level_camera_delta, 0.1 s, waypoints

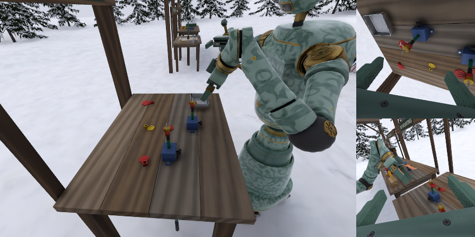R 191 155 837, -50 7 -86, -86 5 50, 110. L 111 255 580, -26 81 52, -48 36 -80, 110. Base. Camera 546, -2 56 83, 100 4 0

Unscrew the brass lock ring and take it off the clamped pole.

R500500500500500500500 L480530580487543496500
